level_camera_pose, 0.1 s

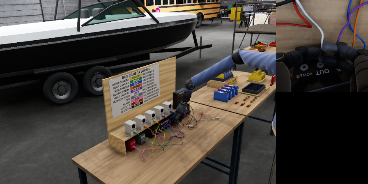R 290 979 1814, -31 95 -6, -66 -26 -71, 3, tips 0 -15 159, 15 9 159, -15 12 161. Base. Camera 1012, -2 35 94, 100 5 0
R572745704469595494434474429003t500500500i500500500m500500500 B500500500

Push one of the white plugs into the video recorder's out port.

R571745705469595494434474429000t500515491i500490494m500486492
